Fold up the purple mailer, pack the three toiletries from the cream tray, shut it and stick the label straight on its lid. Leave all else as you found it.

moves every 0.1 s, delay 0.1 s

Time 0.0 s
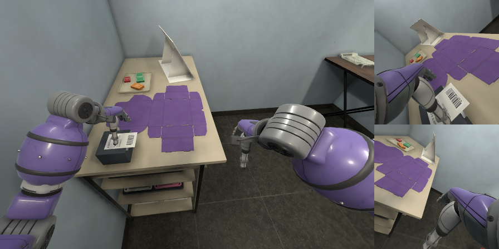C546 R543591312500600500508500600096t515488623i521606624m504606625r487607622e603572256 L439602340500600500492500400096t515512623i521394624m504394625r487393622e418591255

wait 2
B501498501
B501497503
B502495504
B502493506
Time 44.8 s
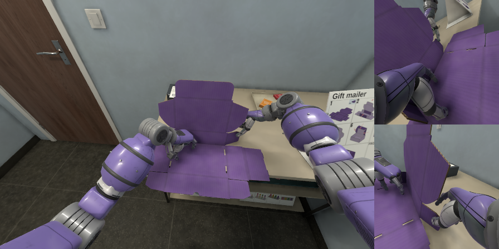C546 R556619351466589470440504580009t515543623i523593625m505541564r490538559e583571276 L499628333500600501425501434046t517496624i520410625m505460564r490462559e439598260

Rt503513494
Rt503506496
Rt502499498
R499499503t501492500
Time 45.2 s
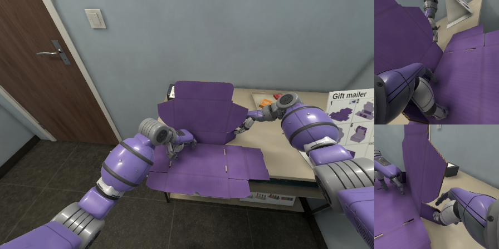C546 R556619351466589470440504580000t517554619i523593625m505541564r490538559e583571276 L499628334500600501425501434046t517496624i520410625m505460564r490462559e439598260

R492500509502501500500t500488502
R484501515504503500500t498487504
R478502515505505500500t497493503
R476502512506507500500t496505501
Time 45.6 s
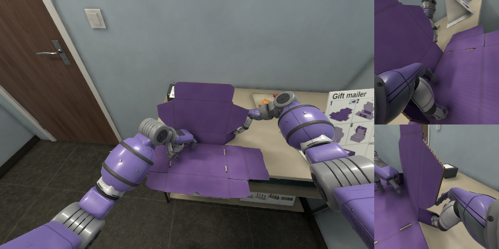C546 R553619355465590474441501581013t517539622i523593625m505541564r490538559e581570277 L499629334500600501425501434046t517496624i520410625m505460564r490462559e439598260

R483502507504505500500t497514499
Rt498515498
R508501499498498500500t502519495
R519501495495494500500t507518493
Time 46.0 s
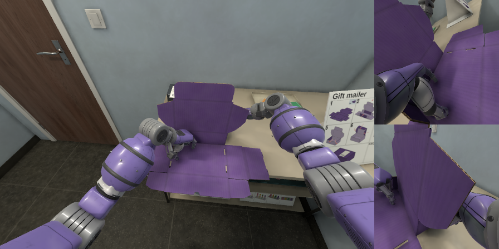C546 R547619358464591481446497584007t512545623i523593625m505541564r490538559e579574275 L499628334500600501425501434046t517496623i520410625m505460564r490462559e440598260

R526494491495494501500t507506497
R528487487496495501500t503494501
R532480486497498499500t499488504
R534476487498502497500t497489503
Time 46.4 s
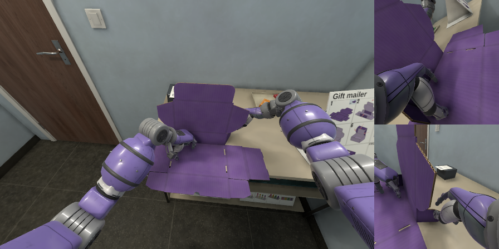C546 R556617354465590472440501580000t519555619i522593625m505541564r490538559e582569277 L499628333500600501425501434046t517496624i520410625m505460564r490462559e440598260

R529484482499508494500t498493502i499500500
R521496475500513491500e534515459
R515500471500516490500
R508500471500515491500
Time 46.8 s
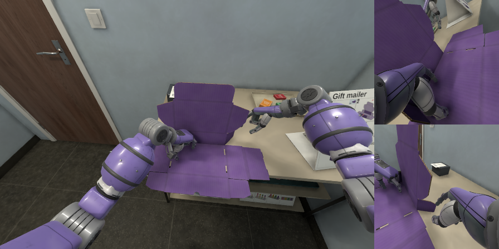C546 R569610346471592475450507586008t516544623i522593625m505541564r490538559e595572265 L499628333500600501425501434046t517496624i520410625m505460564r490462559e440598260

R488500470498514491500
R467501468496513490500
R456501467496513490500
R455500467496513491500
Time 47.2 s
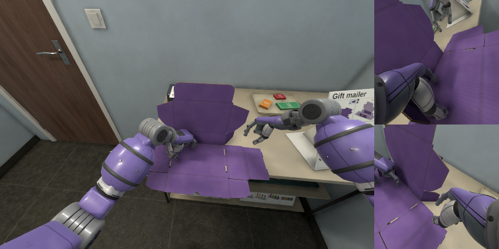C546 R565610332480596479472515595009t516543623i522593625m505541564r490538559e603576250 L499629334500600501425501434046t517496624i520410625m505460564r490462559e439598260

R456500468495513491500
R456500468495513491500
R471500480497508494500
R490500494
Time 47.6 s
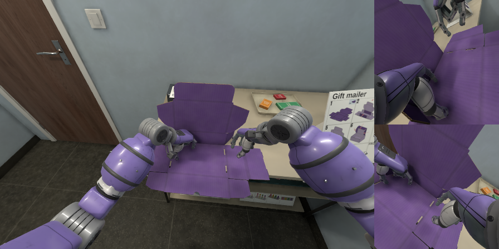C546 R546610317489597477494523597009t516543623i522593625m505541564r490538559e599582249 L499629334500600501425501434046t517496624i520410625m505460564r490462559e440598260

R499500500499500500500
hold
Rt499493501i499502501m500498505r500498505
Rt499481501i499499501m500500509r500500508
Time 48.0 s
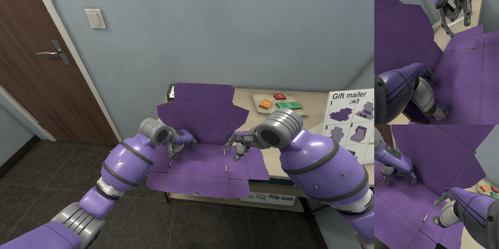C546 R544610315491597476496524597009t516543623i522593625m505541564r490538559e597582250 L499629334500600501425501434046t517496624i520410625m505460564r490462559e439598260

Rt501475502i499500501m501501509r500500509
Rt501462502i500502500m500502509r499501509
Rt501465500i500503500m500502509r498502509
Rt501466495i500503500m499503509r498502509
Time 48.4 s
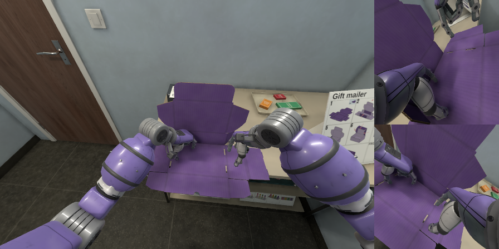C546 R544610315491597476496524597044t516509627i521595626m506541576r490537571e597582250 L499629334500600501425501434046t517496624i520410625m505460564r490462559e440598260

Rt501471491i500503500m499504509r499503509
Rt501476490i500504500m500505509r500504509
Rt500484492i500505499m500505509r500505509
Ri500506498m500506509r500506509
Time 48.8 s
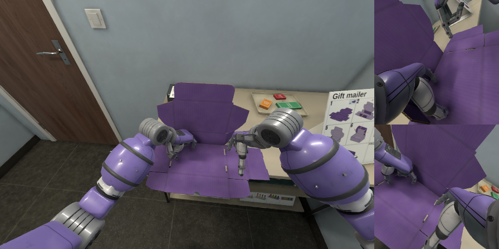C546 R544610315491597476496524597080t518477619i521599626m505545586r488540581e597582250 L499629334500600501425501434046t517496624i520410625m505460564r490462559e440598260

Rm500507509r500507509
Rm500508509r501507508
Rm500509508r500508508
Ri500499500m500509508r500509508
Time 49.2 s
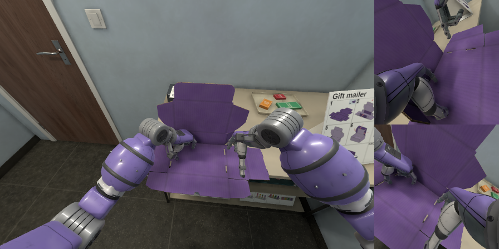C546 R544610315491597476496524597095t517469614i521605624m505553598r488548593e597582250 L499629334500600501425501434046t517496624i520410625m505460564r490462559e440598260

Rm500510507r500510507
Ri500499501m500511507r500510507
R500501500i500498501m499512506r500511506
Ri500499501m499512505r500512505
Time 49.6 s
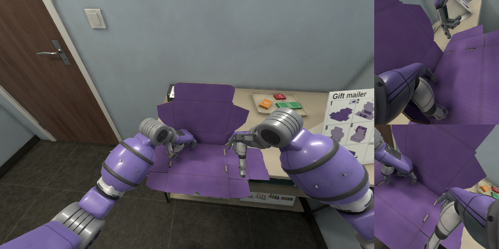C546 R544610315491597476496524597096t517469614i521604624m505566608r489560603e597582250 L499629334500600501425501434046t517496624i520410625m505460564r490462559e440598260

Ri500502499m499513504r500511505
R500501501m500512504r500508504
Rm500509503r500506503
R492501499499501499500i500499500m500506503r500505503 L498513494
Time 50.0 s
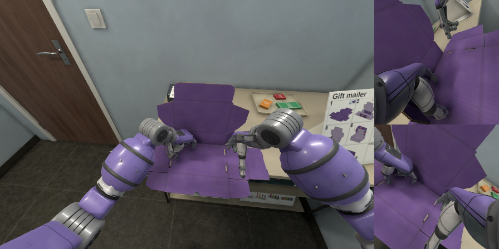C546 R544610315491597476496524597096t517469614i521605624m504584615r489575610e597582250 L499629334500600501425501434046t517496624i520410625m505460564r490462559e440598260

R476503496497503498500i500498501m500504503r500504503 L497513490
R462504493496504496500i500498501m500504503r500504503 L497513487
R457505491495504495500m500504503r500504503 L497513487
R458505492495504495500i500502500m500504503r500504503
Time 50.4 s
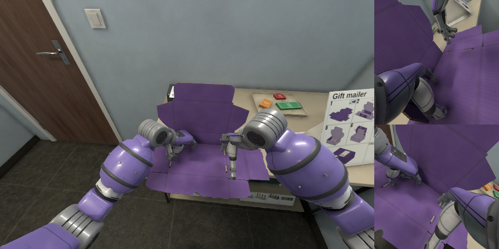C546 R535611313493596472500528596096t517469614i521604625m504589619r489580614e590585255 L499629332500600501425501434044t515493623i520410625m505460564r490462559e439598258

R460506492495504496500m500504502r500504503
R465511495494503497500m500505502r500504502 L498513495
R477521500493501499500m500505502r500505502
R487524503493500500500m500505502r499505502
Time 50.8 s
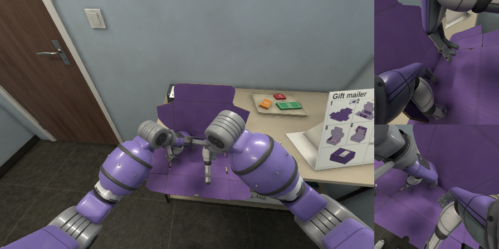C546 R518614309497594465508535593096t517469614i521604625m504595622r489586617e575589262 L499629331500600501425501434043t515493623i520410625m505460564r490462559e439598258

R495519502m500505502r499504502
R499513501m500505501r500504502
R500511500m500505501r500505501
R500509500m500505501r500505501 L497508494500500499500
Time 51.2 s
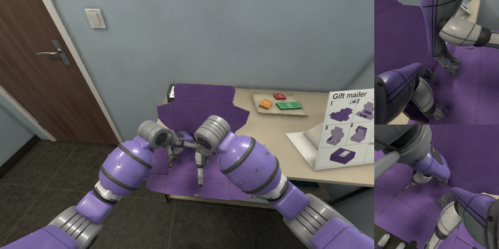C546 R514622310497591459508541591096t517469614i521604625m504602624r488592620e571590262 L499629331500600501425501434043t515493623i520410625m505460564r490462559e439598258

Rr500505501 L495498494502500496500
R501506499i501505498r500505501 L490489487505500493500t505503500
Ri501508497m501508500r500505501 L484482473507498492500t503502500i500502500
Ri502508497m501511499r500505500 L479482460506498494500t500501500i500501500
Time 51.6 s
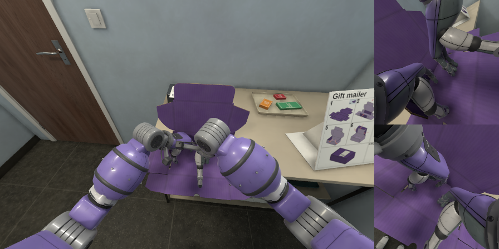C546 R514623310497592461508539592096t517469614i521603625m504600625r488598621e571590261 L497626328505600504425507435043t521495623i521414625m505460564r490462559e435599253

Ri501507497m501513498r500505500 L478485456503498496500t499500500
Rm501515497r500505500 L476491456503500497500e471497452
Ri499500500m501515497 L474499457506503495500
Ri499500500m500515497 L472505456509506494500
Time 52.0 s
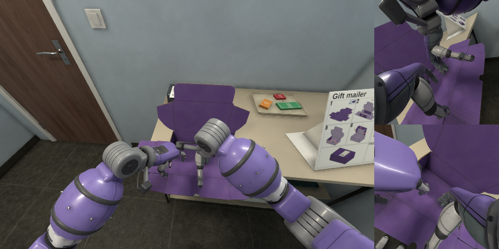C546 R514623310497592461508539592096t517469614i522609623m504601624r488605622e571590261 L488620310512599512427517434043t520495623i521415625m505460564r490462559e422600234

Ri498498501 L470507455510507494500
Ri498494502m499512498 L470507455510507493500
Ri498491503m499509499 L472507457510506493500
Ri498488504m500506500 L476506465509505495500
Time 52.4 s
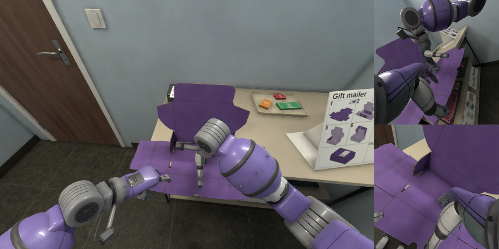C546 R514623310497592462508539592096t517469614i521609623m504604623r488607622e571591261 L477622291523594525424533444042t520495623i521415625m505460564r490462559e403585208

Ri499488504m500503502 L487503483
Ri501490503m500501502
Ri502501500m500498503
Ri502508498m500499503
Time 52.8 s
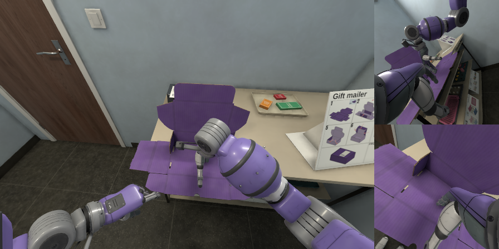C546 R514623310497592462508538592096t517469614i519595627m504603624r488607622e571590261 L471623282528591531423541451043t520495623i521415625m505460564r490462559e392570202

Ri501509497 L500500500t509485501i500493500
Ri500506498m499502502 Lt507478502i501484498
Rm499506501 Lt505471498i502484498
Rm499509499 Lt502464490i503484496
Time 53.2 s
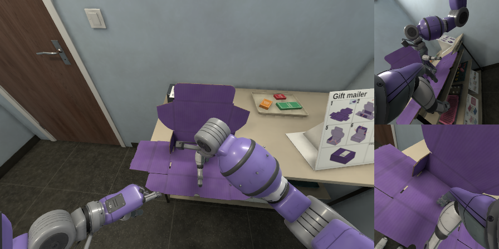C546 R514623311497593462508538592096t517469614i521602625m504602626r488607622e571590261 L471623282528591531423540451032t527479625i521404625m505460564r490462559e392570202

Ri500503499m499513498 Lt502464484i502484495
Rm499516497 Lt502467480i502484494
Rm499517496 Lt502472477i501485493
Lt501478479i501485492
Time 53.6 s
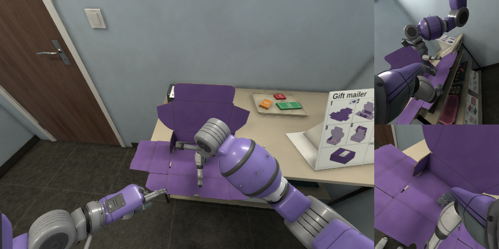C546 R514623310497593462508538592096t517469614i521604625m504604625r488607622e571590261 L471623282528591531423540451002t529440610i524386619m505460564r490462559e392570202

R501507499m499516496 Lt501485484i501486491
Lt500492492i501488491
Rm500514497 Li501491492
Rm500513498 Li501491492
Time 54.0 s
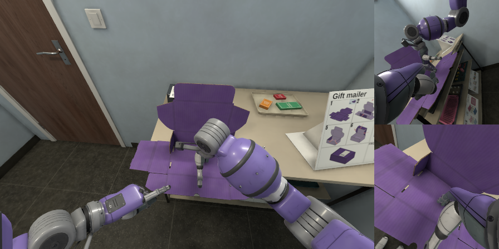C546 R514623310497592462508538592096t517469614i521605625m504605624r488607622e571590261 L471623282528591531423540451000t530417588i525367607m505460564r490462559e392570202

Rm501511498 Li501492491
Rm501509499 Li501494493
Rm501508500 Li501496494
Rm500506500 L500501502
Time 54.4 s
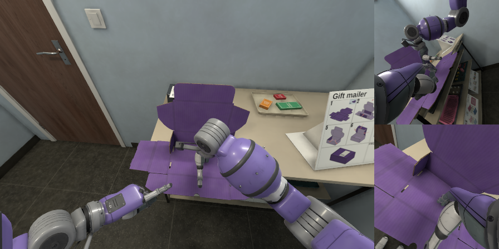C546 R514623310497592462508538592096t517469614i521605625m504604624r488607622e571590261 L471623282528591531423540451000t530417588i526359600m505460564r490462559e392570202

Rm500505501
Rm500504501 Li500495494
Rm499503501
Rm499504501 Li500497496
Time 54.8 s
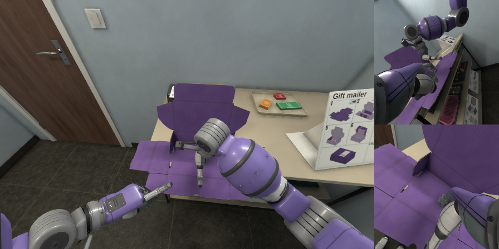C546 R514623310497592462508538592096t517469614i521605625m504603625r488607622e571590261 L471623282528591531423540451000t530417588i527355596m505460564r490462559e392570202

Li500501500e503502496
Li500502502e510508489
Rm500505501 Li500502502e518515483
Rm500507500 Li500501502e525519479
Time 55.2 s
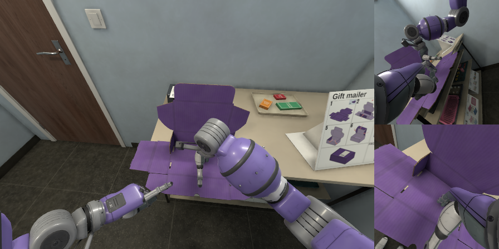C546 R514623311497592462508538592096t517469614i521605625m504603625r488607622e571590261 L471623283528591531423540451000t530417588i527355595m505460564r490462559e394572200

Le530521478
Rm500509500 Le533521480
Rm500509499 Le537522482
Rm500510499 Le539520484
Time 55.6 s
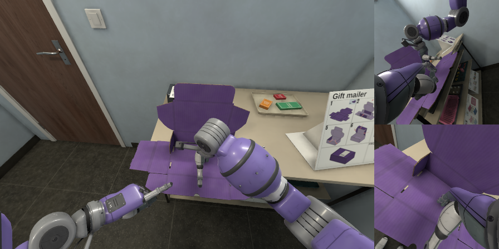C546 R514623311497593462508538592096t517469614i521605625m504603625r488607622e571590261 L471623282528591531423541451000t530417588i527356597m505460564r490462559e407581192

Rm501511499 Le542520487
Rm501511498 Le541518491
Le527511495
Rm500511498
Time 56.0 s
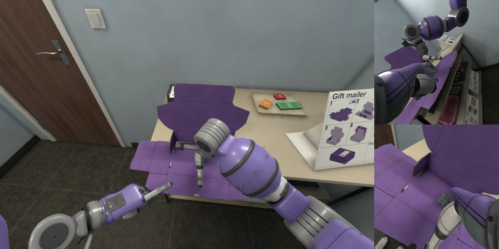C546 R514623310497592462508538592096t517469614i521605625m504604625r488607622e571590261 L471623283528591531423541451000t530417588i527356597m505460564r490462559e424589186

Rm499510499
Rm499509500
Rm499507500
Rm499506500 L503505500501500498500
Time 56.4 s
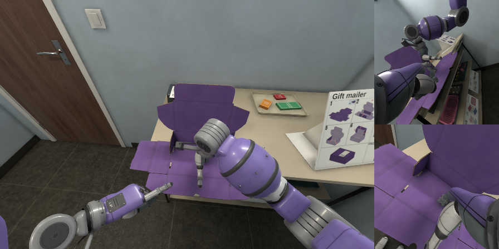C546 R514623311497592462508538592096t517469614i521605625m504604624r488607622e571590261 L471623283528591531423541451000t530417588i527356597m505460564r490462559e427590186

Rm499506501 L511522496505499493500
Rm500505501 L519539491510498488500
L522547488512498487500e518501490
Rm500506500 L522549490512498487500e517507501
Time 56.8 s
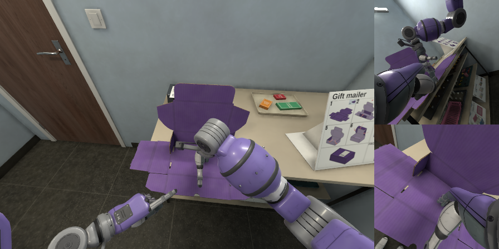C546 R514623311497593462508538592096t517469614i521605625m504603625r488607622e571590261 L477634280539583540430555454000t530417588i527356597m505460564r490462559e431590183

Rm500507500 L521548496510498490500e517514512
Rm500508500 L521546503507498493500e521518520
L520534512504499496500e519519524
Rm501509500 L518519521501500499500
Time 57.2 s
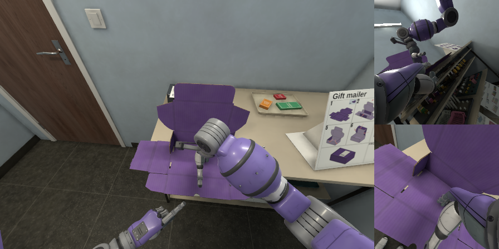C546 R514623311497593462508538592096t517469614i521605625m504603625r488607622e571590261 L487654280548571552440570460000t530417588i527356597m505460564r490462559e439595187

Rm500509499 L516508526
Rm500510499 L514497526
Rm500511499 L507481516498500502500
Rm500511498 L499468506497500505500
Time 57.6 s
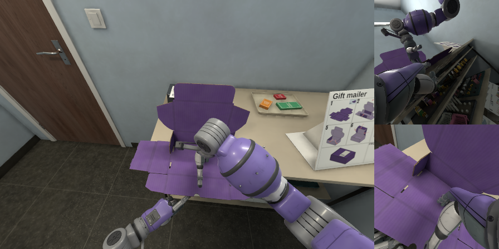C546 R514623310497593462508538592096t517469614i521605625m504603625r488607622e571590261 L493655290548571551440569460000t530417588i527356597m505460564r490462559e443600196

Rm499512498 L496464504495501507500i500499498
L497463508494501508500i499496494e453489511
Rm499509499 L498466512492502508500i497495494e470494515
Rm500506500 L498470515491502508500i495490489e490502516
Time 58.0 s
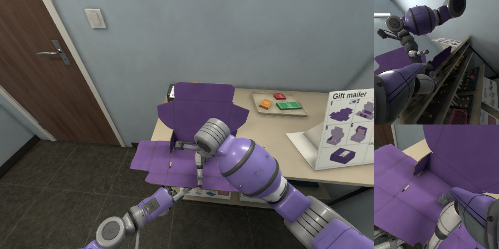C546 R514623310497593462508538592096t517469614i521605625m504607624r488607622e571590261 L492641292539581544431558457000t530417588i528365605m505460564r490462559e427596197

Rm501500502 L496475517489502509500i494488487e501508521
Rm501494504 L495478520487502511500i492488487
Rm501493505 L495483519488501509500i492489486
L497492511493500505500i492491487
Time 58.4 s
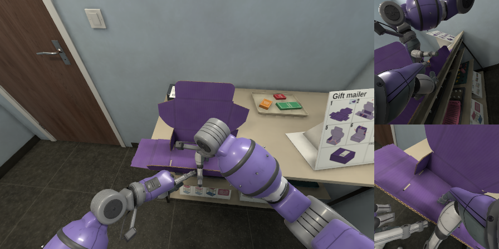C546 R514623311497593463508537593096t517469614i521605625m504610624r488607622e571590262 L490631299527592529421539452000t530417588i526356596m505460564r490462559e426599207

Rm501491504 L498499504497499501500i495495492
Rm500490503 Li498500500
Rm500489502 L499501501i502505507
Rm500487501 Li505505508
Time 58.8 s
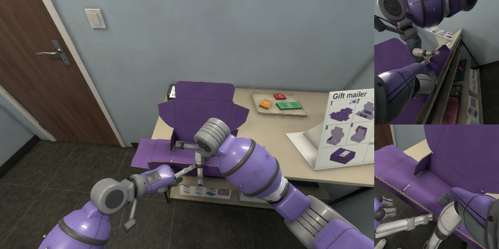C546 R514622311497593464508536593096t517469614i521605625m504608626r488607622e571590262 L489630300525593526420535451000t530417588i524352590m505460564r490462559e426600212

Rm500489501 Li506505507
Rm500492500 Li504507509
Rm499501499 Li500509509
Rm499508499 Li494503504
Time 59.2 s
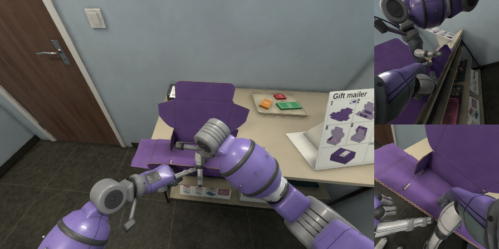C546 R514623311497593462508538592096t517469614i521605624m504599625r488607622e571590261 L489629300525593526420536451000t530417588i533358599m505460564r490462559e426600211

Ri500501500m499514498 Li488498498
Rm499515497 Li489496495
R501507497i501499501m499516497 L499507499501499498500i489495493
R501508494m499513497 L500510497504498495500i488495493
